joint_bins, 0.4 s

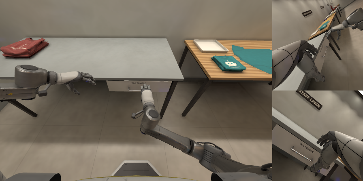R joints 16 22 -58 112 -47 -68 74, 571 -48 817, 65 2 -76, 76 2 65, 88, tips 10 -1 134, 25 104 136, 7 103 136, -11 104 132. L joints 72 95 -104 119 -7 14 81, 529 291 928, 17 -24 -96, -53 79 -30, 89, tips 10 2 134, 25 -104 136, 7 -103 136, -12 -104 132. Torso joints 668. Base. Head 0 49. Camera 132 2 1364, 66 0 -75, 0 -100 0

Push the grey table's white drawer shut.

119 137 124 156 131 112 117 255 128 123 127 128 133 128 128 134 128 128 133 128 127 128 129 128 129 128 127 255 128 133 127 128 124 127 128 124 128 128 123 128 129 128 128 128 128 128
